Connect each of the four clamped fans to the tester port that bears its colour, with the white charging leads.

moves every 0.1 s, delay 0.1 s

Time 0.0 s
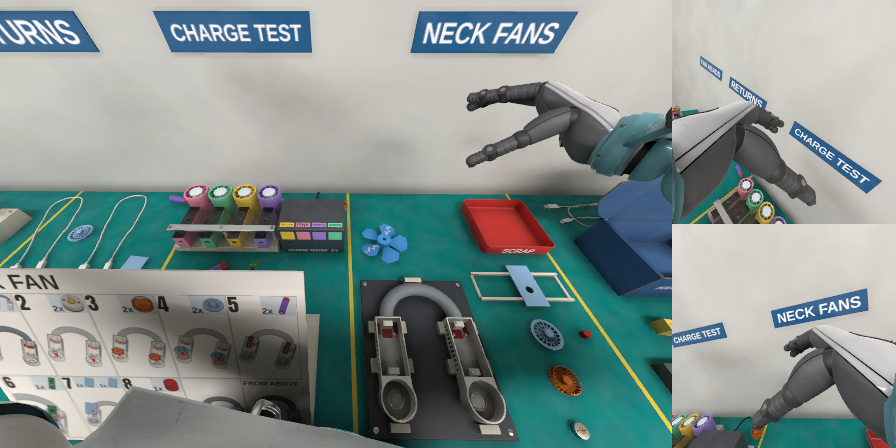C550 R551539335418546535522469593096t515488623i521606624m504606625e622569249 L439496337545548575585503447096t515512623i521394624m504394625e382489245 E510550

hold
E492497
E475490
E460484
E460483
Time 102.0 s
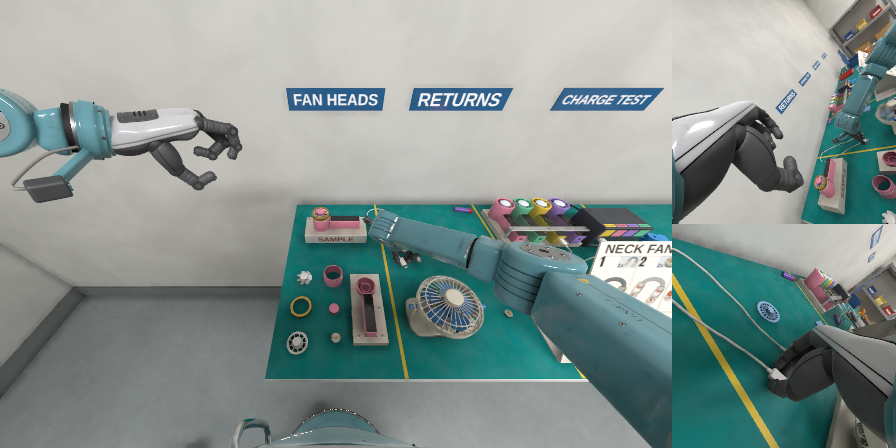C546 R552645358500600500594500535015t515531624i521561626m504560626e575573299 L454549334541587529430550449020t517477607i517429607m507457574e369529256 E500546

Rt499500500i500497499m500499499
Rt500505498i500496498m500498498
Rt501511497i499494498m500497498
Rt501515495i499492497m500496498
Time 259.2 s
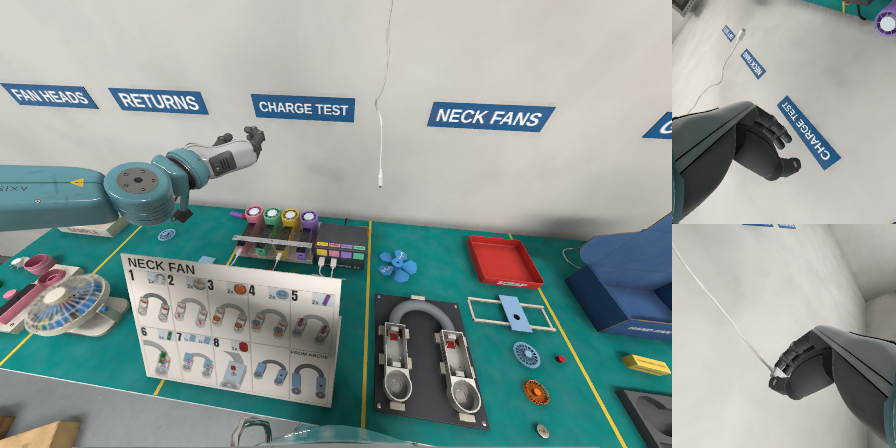C546 R523428351529483594404502529012t516533624i521560625m505560625e578484284 L448550367478500598402500478026t515474624i521433625m504433625e379525275 E500546

R504499501499496504500
R505499501499495504500
R505499501499494505500
R505499501499493506500
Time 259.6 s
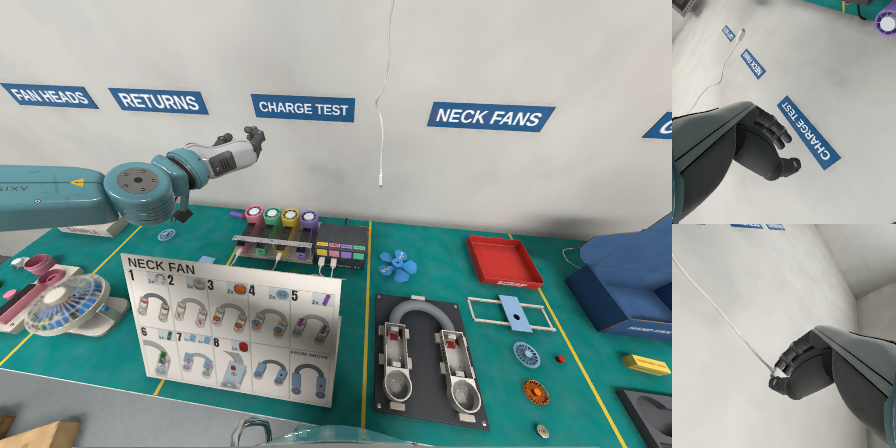C546 R525428351523486596403496523012t516533624i521560625m505560625e581486285 L448550367478500598402500478026t515474624i521433625m504433625e379525275 E500546

R506499501499493506500
R506499502499492507500
R507499502498492508500
R508499503498491508500e510507502
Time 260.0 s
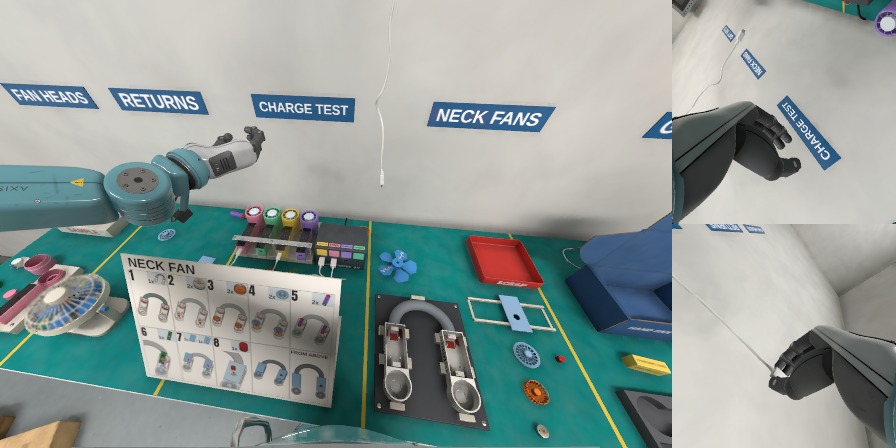C546 R527427352512491599402485510012t516533624i521560625m505560625e584489287 L448550367478500598402500478026t515474624i521433625m504433625e379525275 E500546

R508500503498491509500
R508500503498491510500
R508500504498490510500t500516494
R509500505498490511500 L500500500
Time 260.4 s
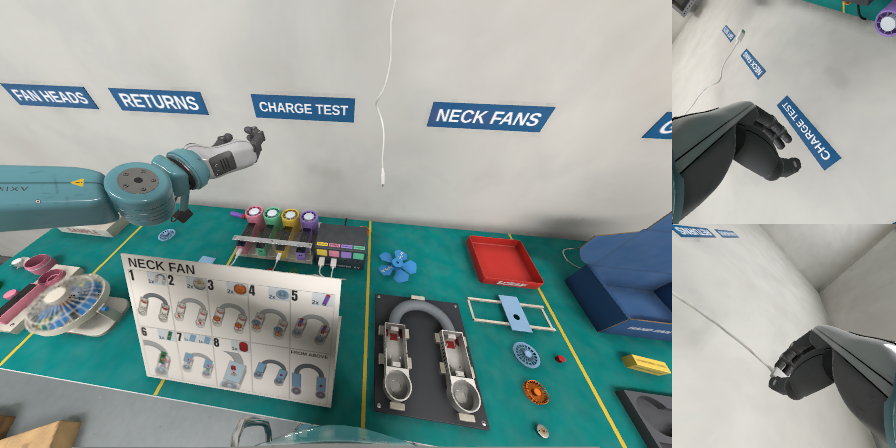C546 R529427353500494600404473498012t516533624i521560625m505560625e588494289 L448550367478500598402500478026t515474624i521433625m504433625e379525275 E500546

R510501505497490512500
R510502505497490512500 L502500499500501500500
R509502506496489513500 L507501497500502500500
R509502507496489514500 L514502495500504501500
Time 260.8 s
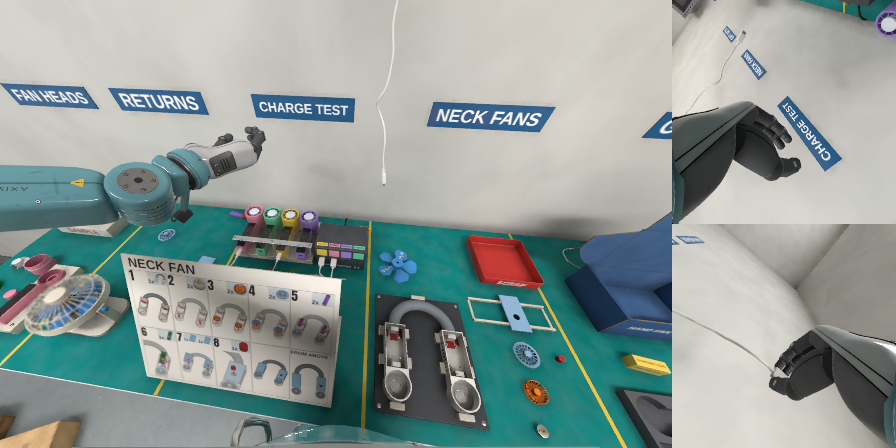C546 R533428356483498599413453485012t516533624i521560625m505560625e591499292 L450551366480500598402500480026t515474624i521433625m504433625e379525275 E500546

R509503507495489514500 L520503494500505501500
R510503507495489515500 L522503493500506501500
R509503508494489515500 L523503492500506501500
R508504508494489515500 L523503491500507500500e507498508
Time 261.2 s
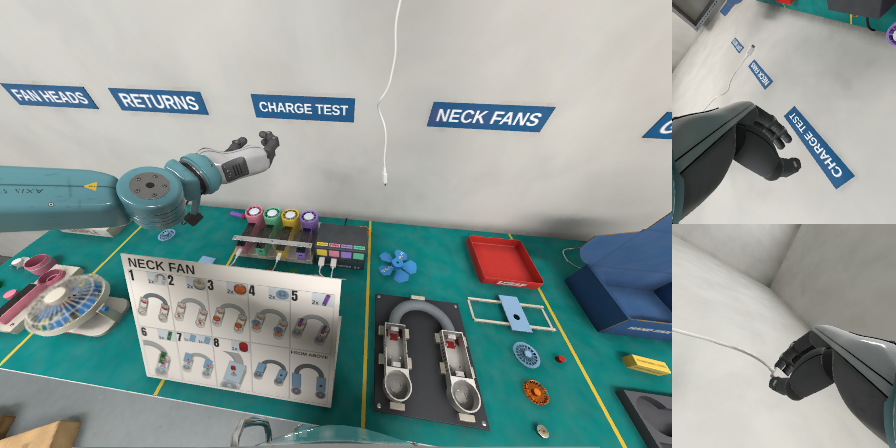C546 R536429359470501595426436477012t516533624i521560625m505560625e592506295 L459552363487500599401498487026t515474624i521433625m504433625e382525279 E500546

R507504508494489515500 L523503491500507500500
R507504509494490515500 L523503492500506501500
R506503508494490514500 L523504492500506501500
R505504508494490514500 L523504492500507500500
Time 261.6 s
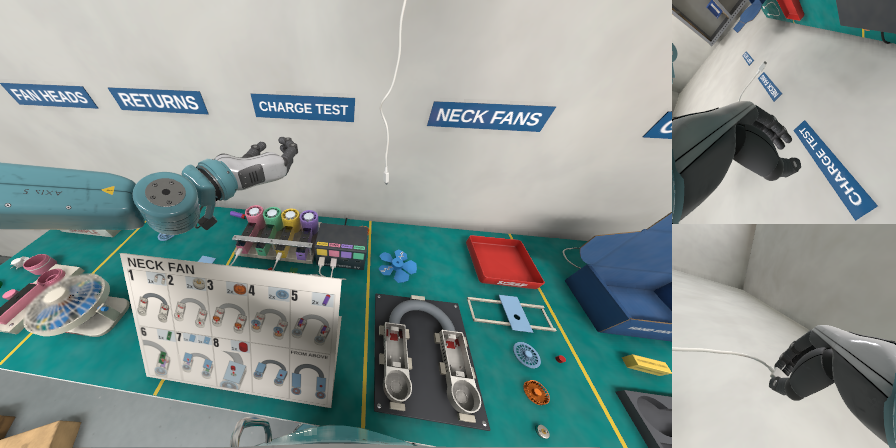C546 R539431362453501588448419474012t516533624i521560625m505560625e591511298 L470553359498499600400498498026t515474624i521433625m504433625e385525282 E500546

R504503508494491513500 L523503492500507500500
R504503508494491513500e498510504 L523503492500507500500
R504502507494491513500 L523503492500507500500
R504503507494492512500 L523504492500506500500e511499510
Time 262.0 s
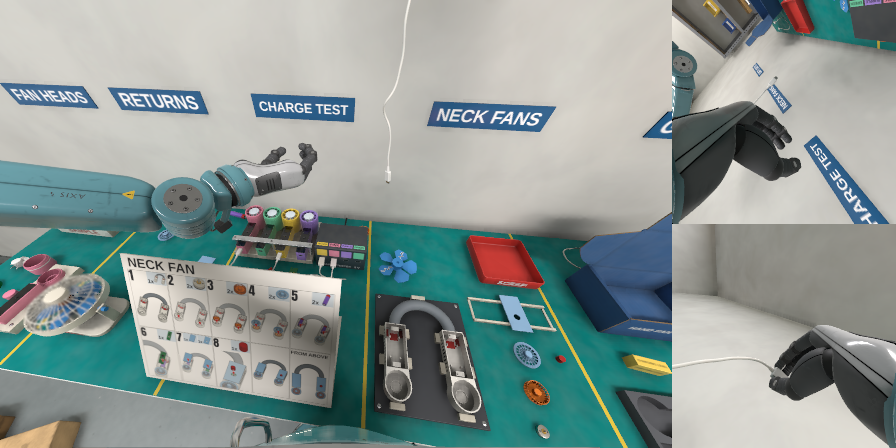C546 R540432365443499582466409476012t516533624i521560625m505560625e590515300 L480554356507500600400498507026t515474624i521433625m504433625e389526286 E500546

R502502506495492511500 L523504493500506500500
R501502506496492510500 L523504492500507499500
R501501506496493510500 L523504492499507499500
R501501506495494509500 L523503493500506499500
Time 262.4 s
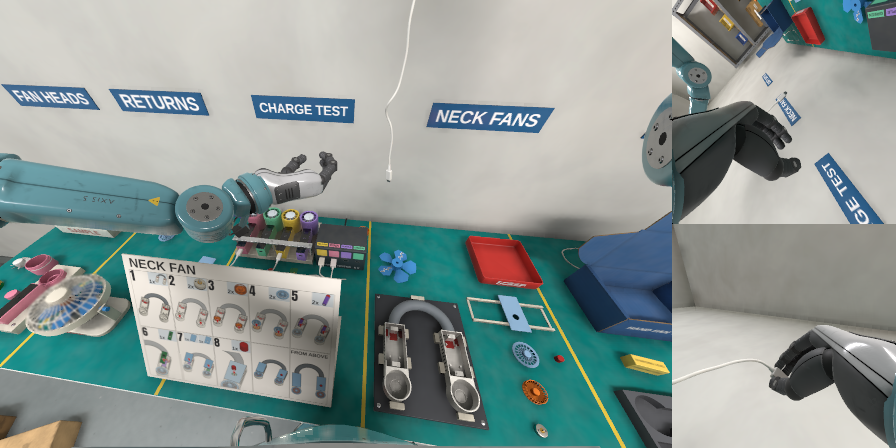C546 R541433367434495575483404479012t516533624i521560625m505560625e587519302 L490557353516500599401499516026t515474624i521433625m504433625e393528291 E500546

R501500504496494508500 L523503492500506499500
R501500504497494508500 L522503492500507499500e513502509
R500500504497495507500 L519503494500506500500e512500508
R500501504497495507500 L515502495500504500500
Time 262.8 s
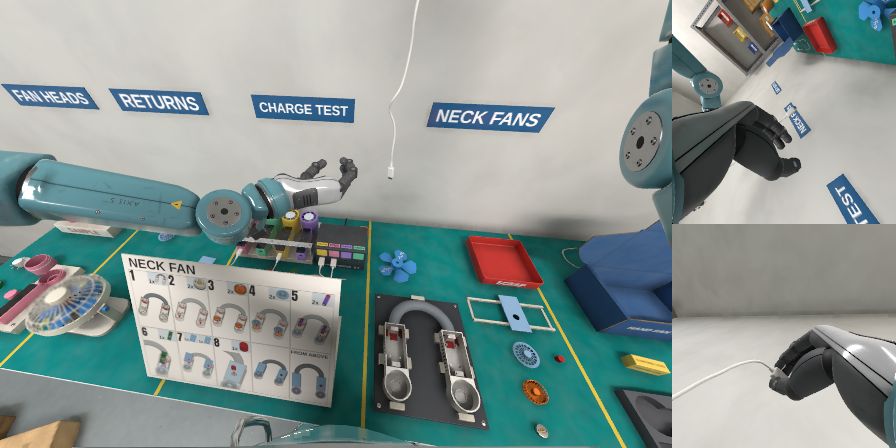C546 R541433369428491569497401485012t516533624i521560625m505560625e585521303 L500558350525500597403499525026t515474624i521433625m504433625e399528295 E500546

R500500502498496506500 L509501497
R500500502499497506500
R500499502499497505500
R499500503499497504500
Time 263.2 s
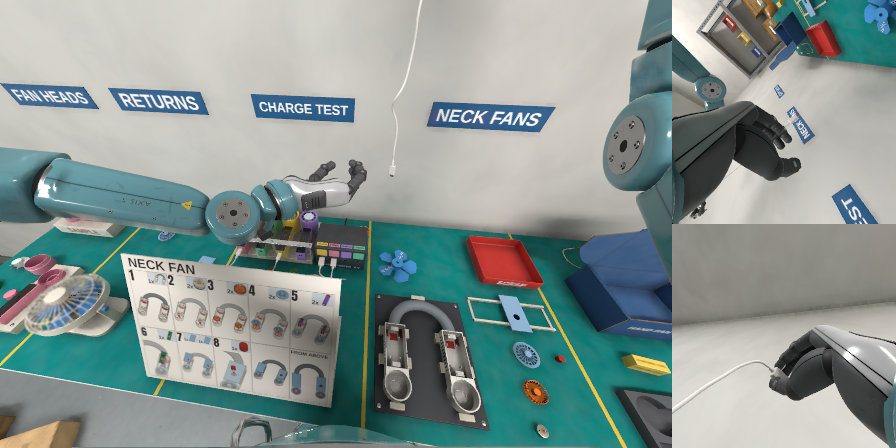C546 R541433370426487566506401487012t516533624i521560625m505560625e582522305 L502558350526500596404500526026t515474624i521433625m504433625e400529296 E500546

R500500502500498504500
R501500501500499504500
R500500501500499502500
hold
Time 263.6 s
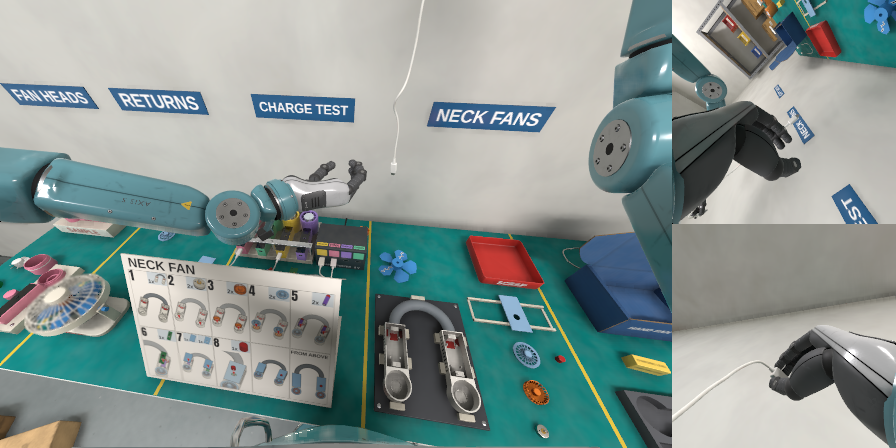C546 R541433370425484564510401487012t516533624i521560625m505560625e581523305 L502558350526500596404500526026t515474624i521433625m504433625e400529296 E500546

hold
hold
hold
hold
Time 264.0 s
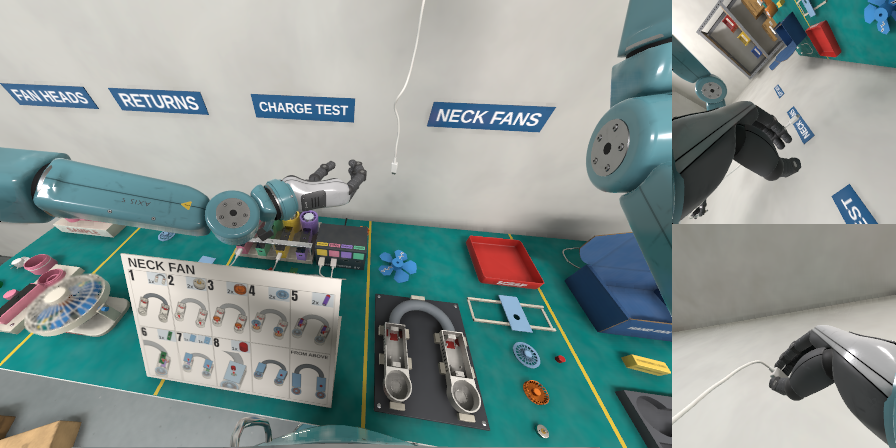C546 R540433370425484564510401487012t516533624i521560625m505560625e580523305 L502558350526500596404500526026t515474624i521433625m504433625e400529296 E500546

hold
hold
hold
hold
